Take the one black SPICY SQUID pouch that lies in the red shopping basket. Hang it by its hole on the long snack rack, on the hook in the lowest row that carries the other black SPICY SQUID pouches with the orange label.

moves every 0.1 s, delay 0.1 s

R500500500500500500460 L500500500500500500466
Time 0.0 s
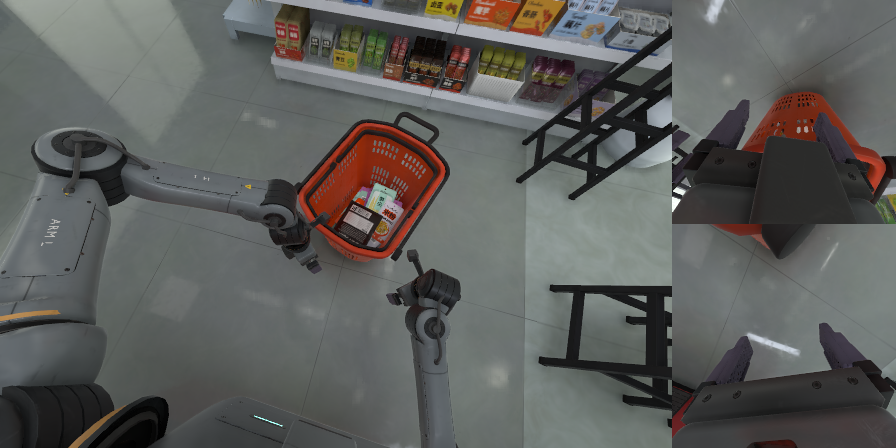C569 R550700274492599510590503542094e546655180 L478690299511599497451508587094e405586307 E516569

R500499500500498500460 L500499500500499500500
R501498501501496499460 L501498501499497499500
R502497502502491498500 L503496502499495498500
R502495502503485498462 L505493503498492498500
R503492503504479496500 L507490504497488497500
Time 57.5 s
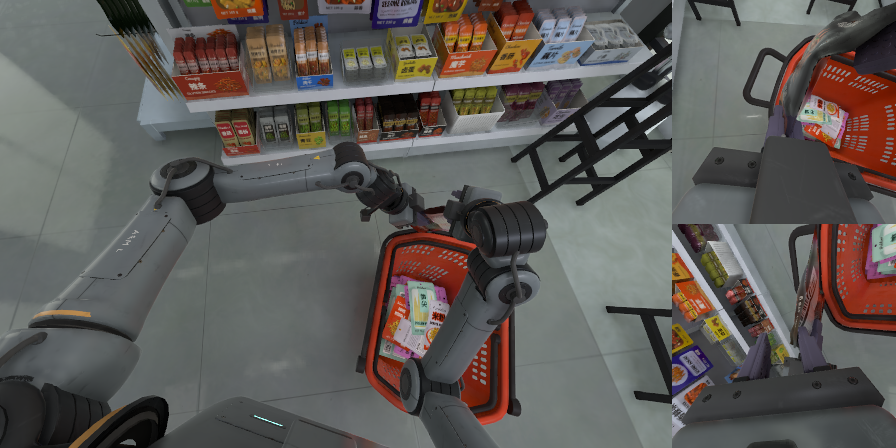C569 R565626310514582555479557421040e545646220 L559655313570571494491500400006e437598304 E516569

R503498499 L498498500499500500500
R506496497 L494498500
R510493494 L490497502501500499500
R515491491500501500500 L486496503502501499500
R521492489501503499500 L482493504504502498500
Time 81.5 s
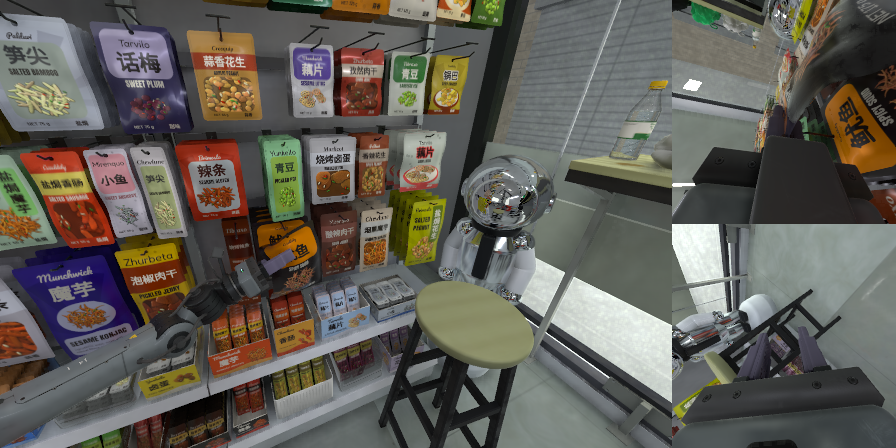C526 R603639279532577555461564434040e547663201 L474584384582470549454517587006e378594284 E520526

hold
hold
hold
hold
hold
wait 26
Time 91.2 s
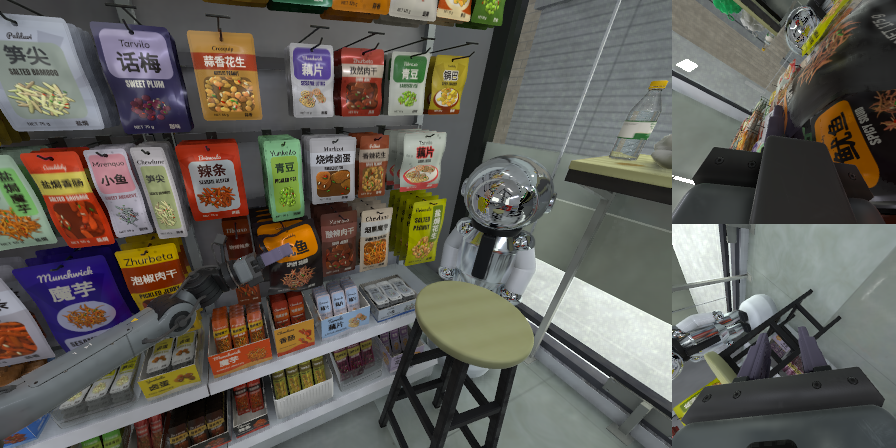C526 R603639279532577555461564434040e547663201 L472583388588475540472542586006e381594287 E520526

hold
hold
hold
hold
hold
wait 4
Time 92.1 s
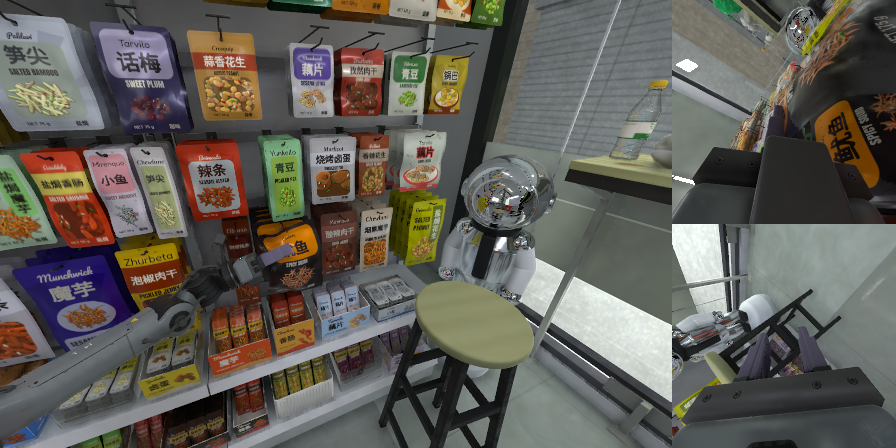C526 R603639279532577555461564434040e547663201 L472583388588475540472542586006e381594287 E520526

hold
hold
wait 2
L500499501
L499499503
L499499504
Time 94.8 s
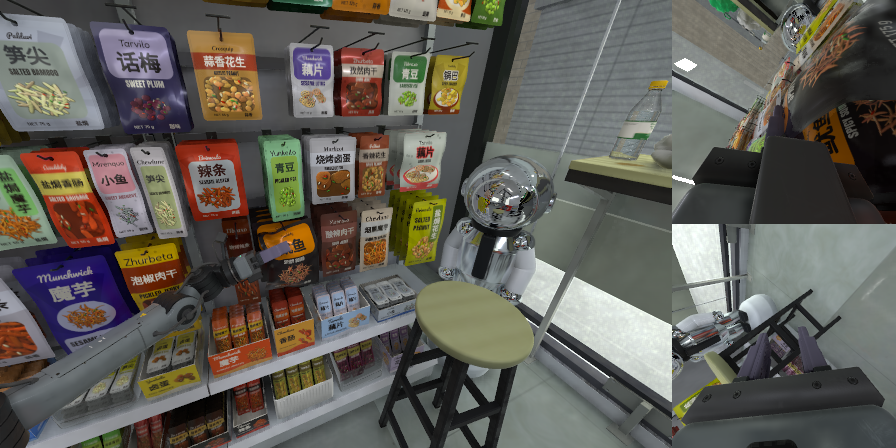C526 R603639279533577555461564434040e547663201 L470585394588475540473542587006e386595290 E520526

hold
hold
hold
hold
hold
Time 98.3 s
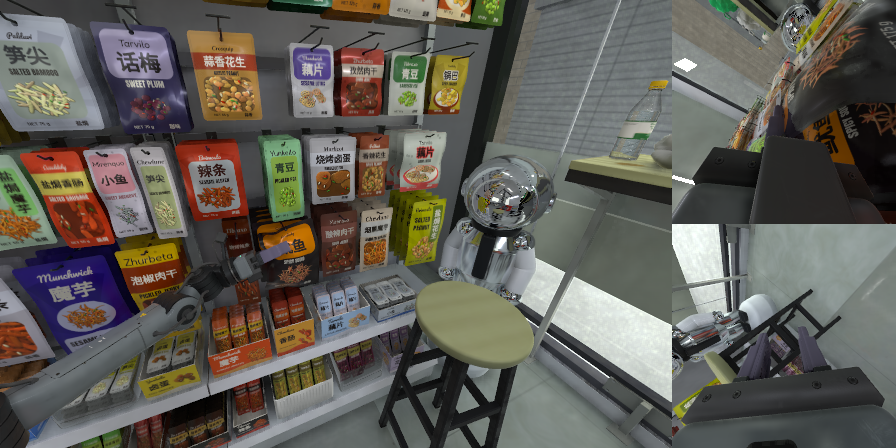C526 R603639279532577555461564434040e547663201 L470585394588475540472542586006e386595290 E520526

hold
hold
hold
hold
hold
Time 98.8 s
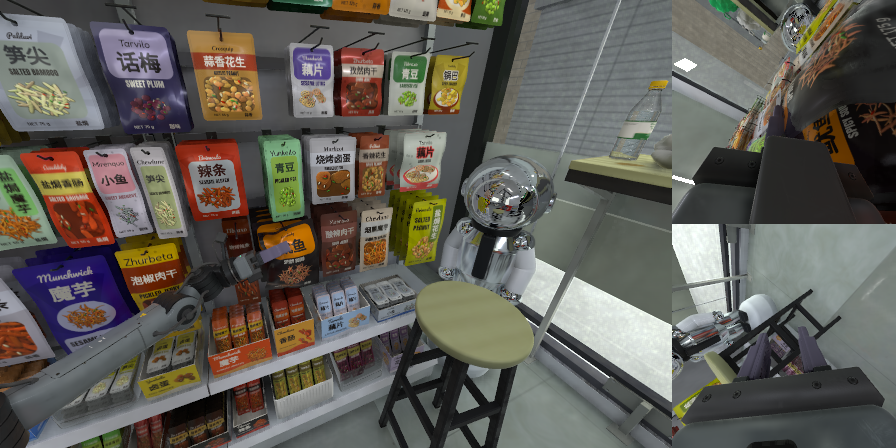C526 R603639279532577555461564434040e547663201 L470585394588475540472542586006e386595290 E520526

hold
L499500501501499501500
L499500503502498502500
L498500505504497504500
L497501506505496505500
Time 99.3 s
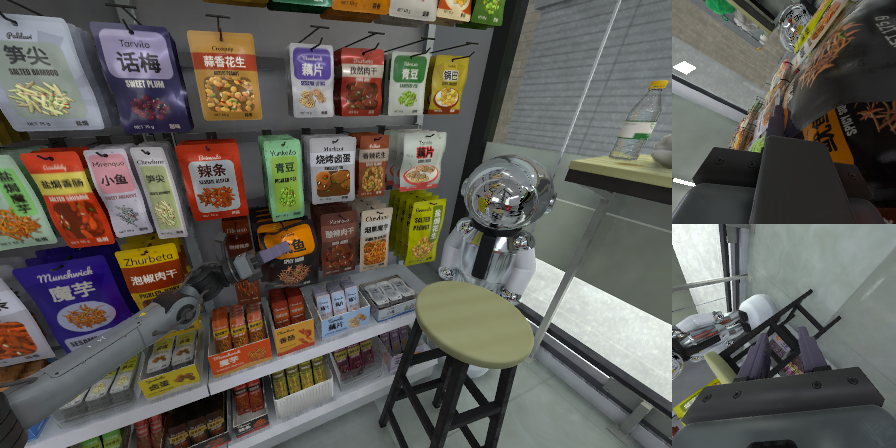C526 R603639279533577555461564434040e547663201 L469585395588475541471540587006e386595290 E520526

L496501507506496506500
L496501507507495506500
L496500507507495506500
L497501506506495507500
L497500505506495507500
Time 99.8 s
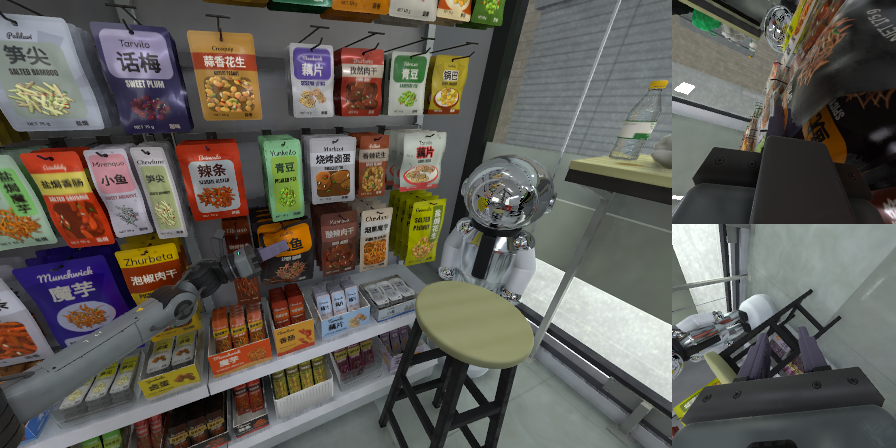C526 R603639279533577555461564434040e547663201 L467586399586481546458525588006e386592290 E520526

L497501505506495506500
L497500505506495506500
L497500505506496506500
L497500504504497504500
L498500503503498502500
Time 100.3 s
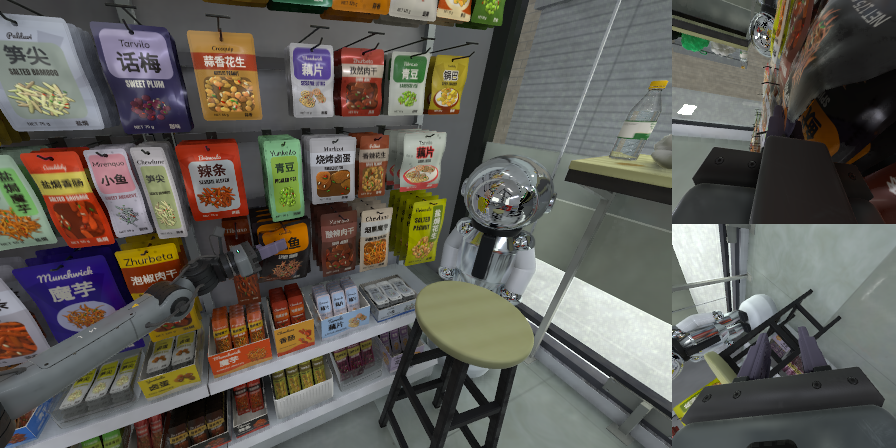C526 R603639279532577555461564434040e547663201 L466586401584486552449510585006e385590290 E520526

L499500501502499501500
hold
hold
hold
hold
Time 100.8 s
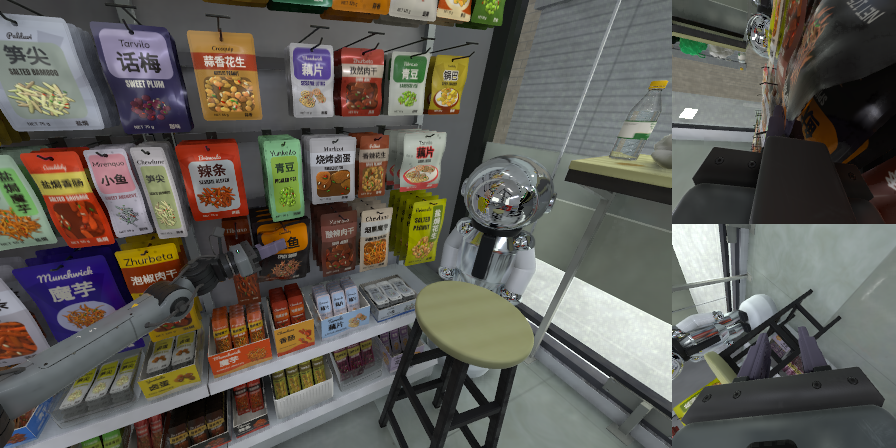C526 R603639279532577555461564434040e547663201 L465586402584486553448507585006e384589290 E520526

L500500501500500500540
hold
hold
L501499500
hold
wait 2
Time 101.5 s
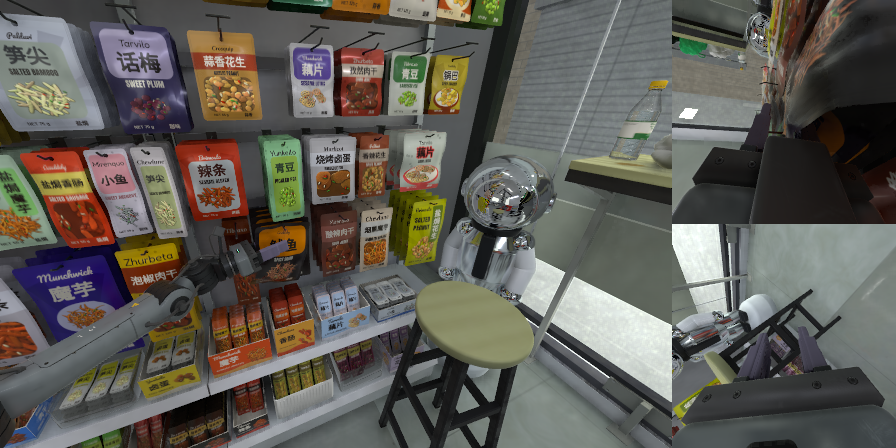C526 R603639279532577555461564434040e547663201 L465586402584486553448507585044e385589290 E520526

hold
L500500500
hold
hold
hold
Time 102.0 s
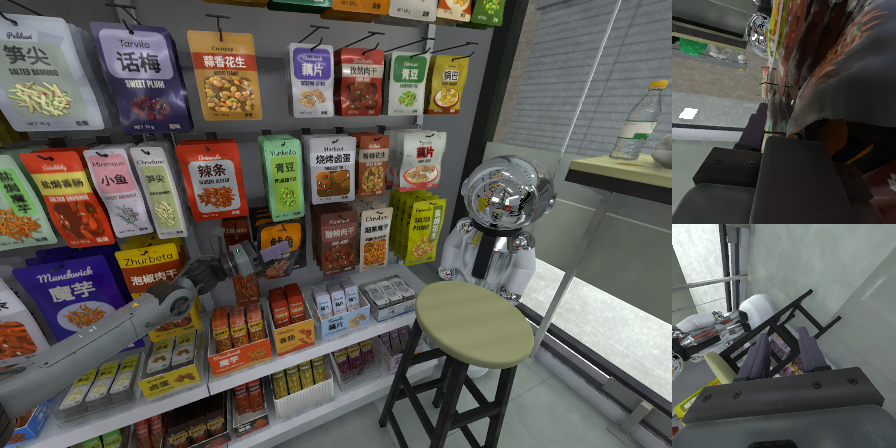C526 R603639279533577555461564434040e547663201 L465586402584486553448507585046e384589290 E520526

L498500499500499501500
L495500497
L490500495
L486501493500499500500
L483501492501498500500
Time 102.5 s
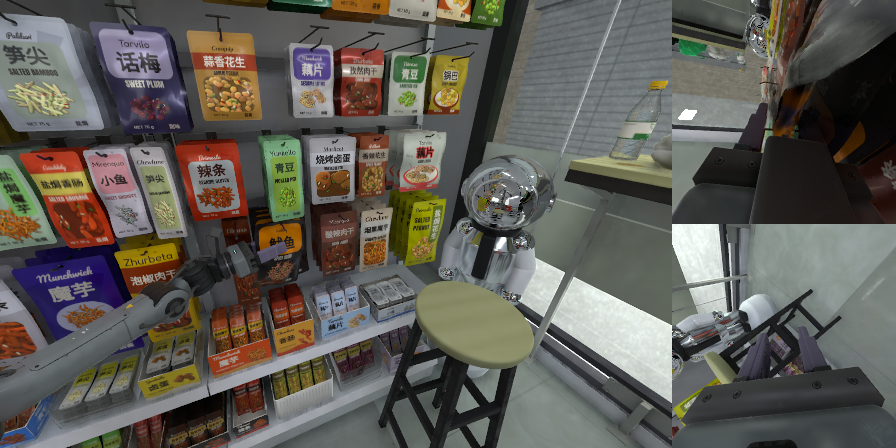C526 R603639279532577555461564434040e547663201 L463586401583487554447507584046e382589288 E520526

L482501491501498500500
L482501490e485494488
L482501490500499501500
L482501491501498501500
L482502490501497500500
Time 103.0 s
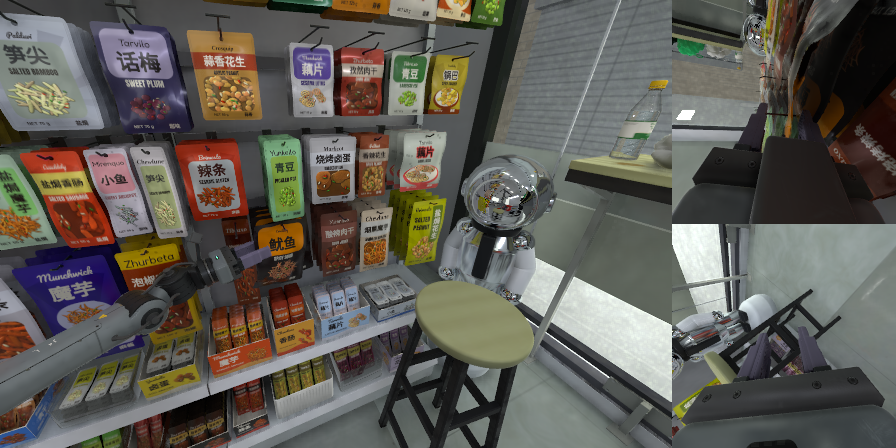C526 R603639279532577555461564434040e547663201 L453587396582487556444506583046e374587282 E520526

L480501488500497500500
L479501486500496501500
L479502486501496501500
L480503488501496500500
L485502491501497500500
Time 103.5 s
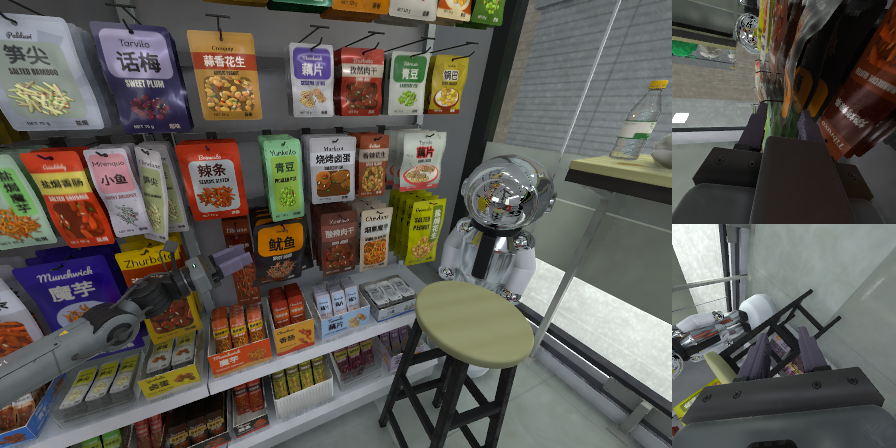C526 R603639279532577555461564434040e547663201 L442588389578487562438504579046e366586272 E520526

L491500494501498500500
L497500498500499500500
L499500500
hold
hold
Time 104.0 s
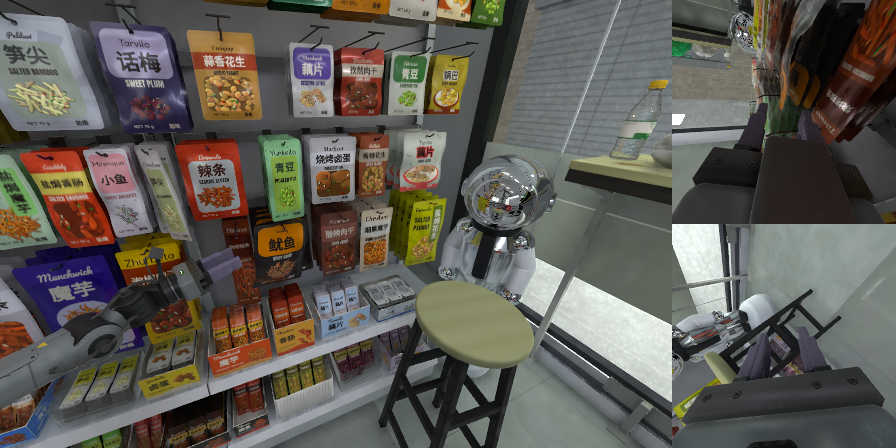C526 R603639279532577555461564434040e547663201 L438588386575486564436504576046e363585268 E520526

hold
hold
L502501498500500501500
L503503494500499502500
L505506489500497502500
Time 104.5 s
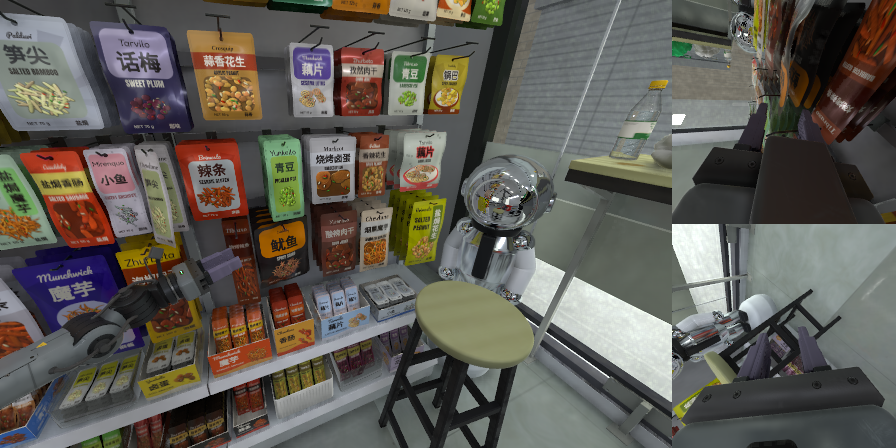C526 R603639279532577555461564434040e547663201 L438588386575486564436503576046e363585268 E520526

L507508484499496503500
L509510478498495504500
L511511474498494504500
L512512470497493504500
L512511466496492504500
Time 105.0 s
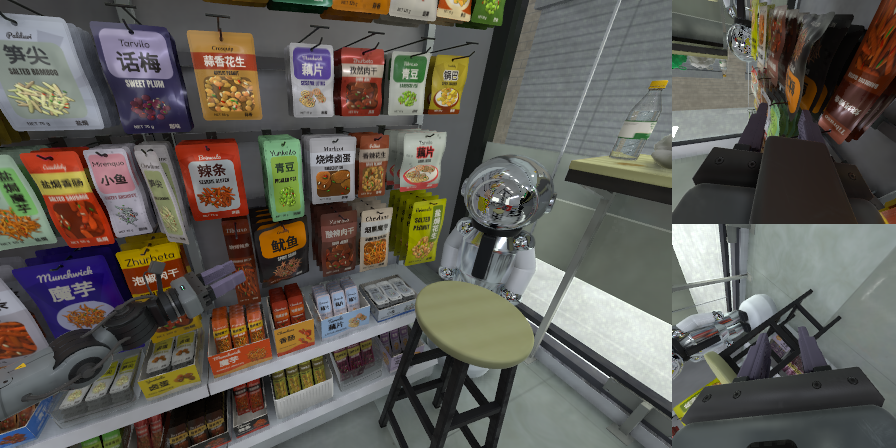C526 R603639279532577555461564434040e547663201 L442593376570492571429501571046e358583260 E520526

L512511464496491504500
L512511464495491504500
L512511467495492504500
L510509472496493503500
L507506480498495502500
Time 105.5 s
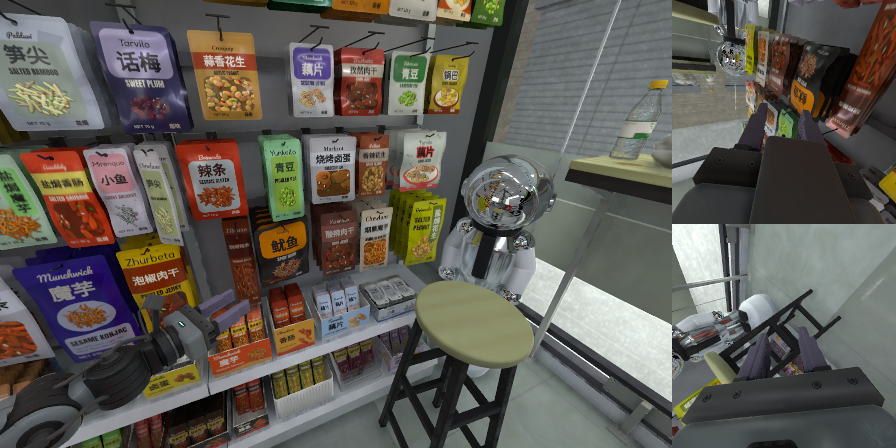C526 R603639279532577555461564434040e547663201 L449599357558504581418500558046e353581250 E520526

L504503488499497501500
L502502494
hold
hold
hold
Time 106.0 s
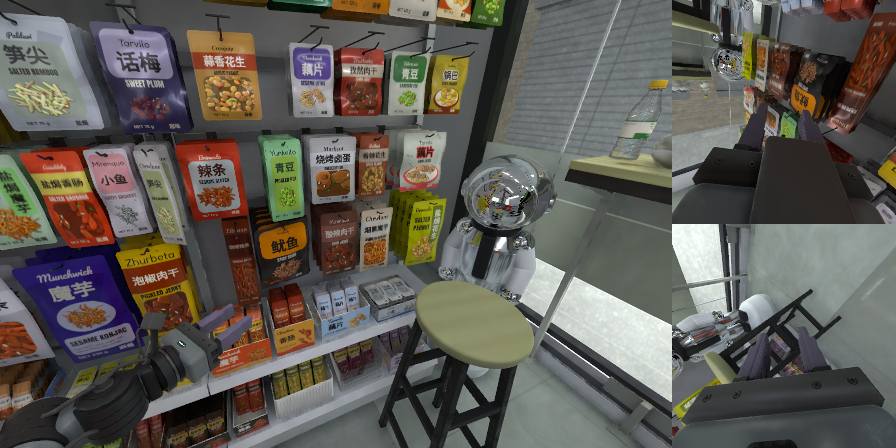C526 R603639279532577555461564434040e547663201 L451601350553507584415500553046e353580248 E520526

hold
hold
hold
hold
hold
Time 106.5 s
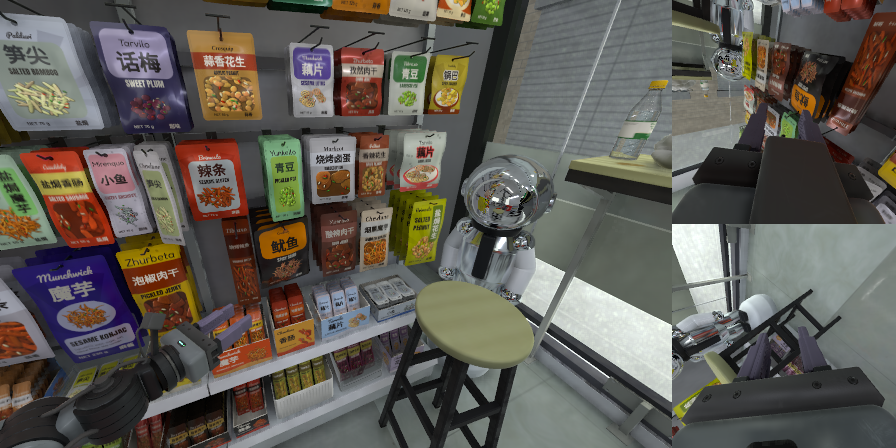C526 R603639279533577555461564434040e547663201 L451601350553507584415500553046e353580248 E520526

hold
hold
hold
hold
hold
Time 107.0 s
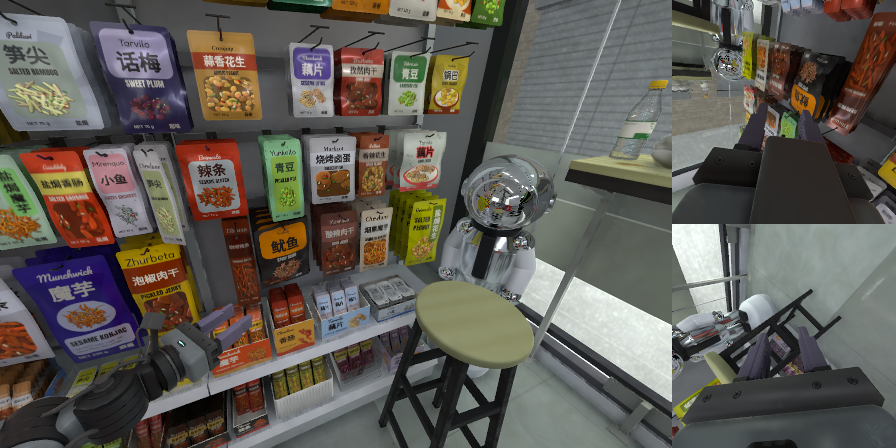C526 R603639279533577555461564434040e547663201 L451601350553507584415500553046e353580248 E520526

hold
hold
hold
hold
hold
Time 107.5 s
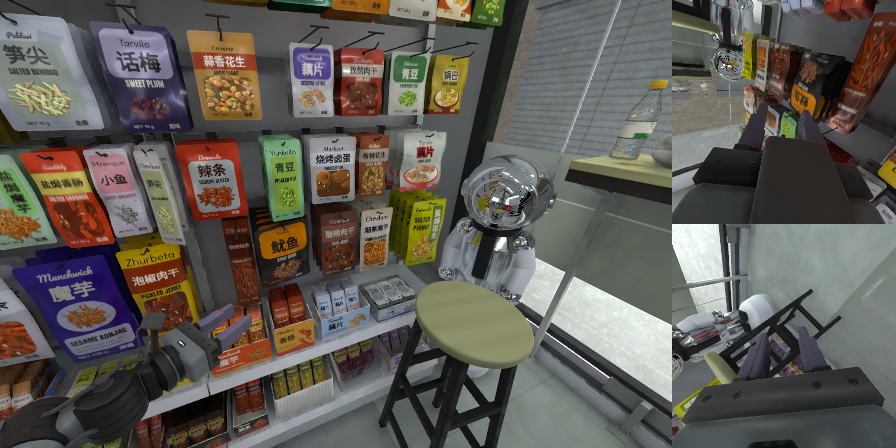C526 R603639279532577555461564434040e547663201 L451601350553507584415500553046e353580248 E520526

done
